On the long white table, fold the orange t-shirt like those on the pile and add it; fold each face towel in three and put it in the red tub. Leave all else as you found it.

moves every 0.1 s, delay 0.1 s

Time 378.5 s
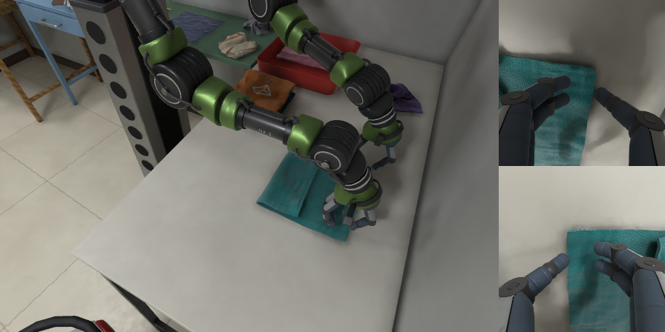C549 R556648341500600500407500537029t500477645i512522646m488522646e465583390 L583649388500600500589501454028t500523646i512478647m488478647e515570462

R499510502 L499509501
R499511501 L499511501499500499500
R499511501 L499510501
R499510501 L499510501
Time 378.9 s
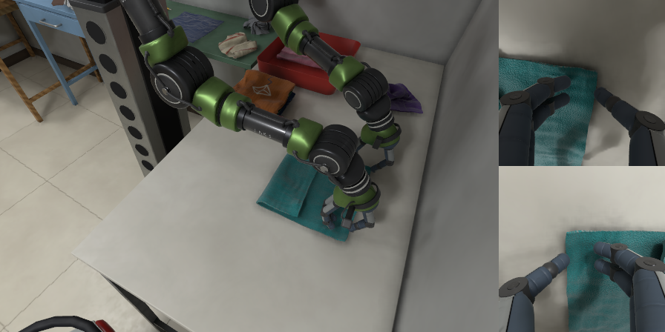C549 R556652341500600500407500537029t500477645i512522646m488522646e465583390 L582652388500600500589500454028t500523646i512478647m488478647e516569461

R499508501 L499508501
hold
R500502501
hold
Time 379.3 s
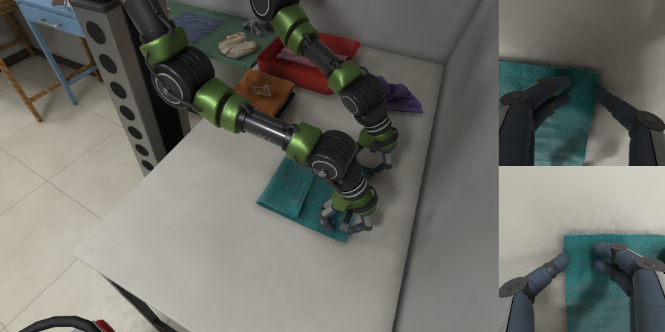C549 R556655341500600500407500537029t500477645i512522646m488522646e466583390 L582655388500600500589500454028t500523646i512478647m488478647e516568460

hold
hold
Rt500504499i500497499m500497499
R499500501t500506499i500496499m500496499 L499500502
R499501501 L499501502
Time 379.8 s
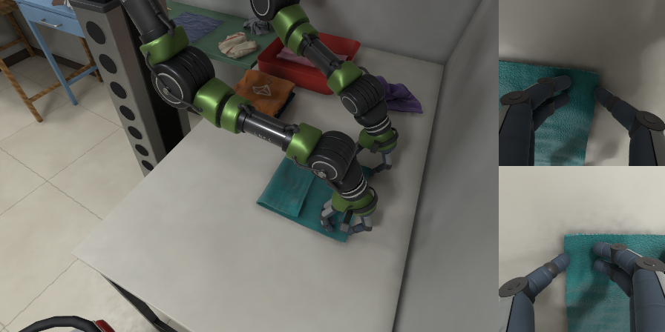C549 R556655341500600500407500537026t500478645i512521646m488521646e466583390 L582655388500600500589499454028t500523646i512478647m488478647e516568460

R499502501i500497500m500497500 L499502501
R499502501t500501500
R500503501t500499500 L499500501
R500503501 L499500501
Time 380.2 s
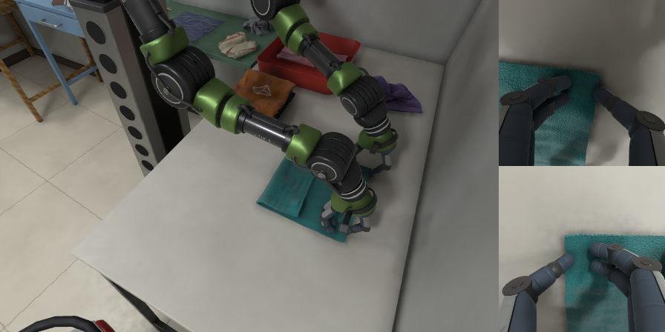C549 R556656341500600500407500537019t500482644i512518646m488518646e466583390 L582656388500600500589500454028t500523646i512478647m488478647e516568460

Rt500499501m500500501
Ri500501501m500501501 L500501501i500500499
Rt500498501 L500501501i500499499
hold
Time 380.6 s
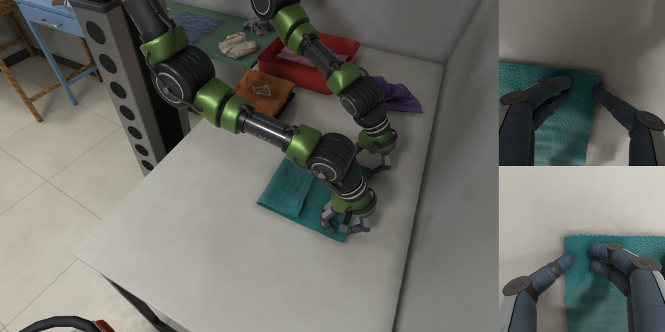C549 R556656341500600500407500537019t500482645i512518646m488518646e466583390 L582656388500600500589499454028t500523646i512479646m488479647e517567460

Rt500499500 Li500499500
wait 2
R498502502t500502500i500498500m500498500 L498500502t500495500i500503501m500505500
R497501502t500506499i500495499m500495499 L497501502
R496501503t500509497i500492498m500492498 L496501503t500495500i500504501
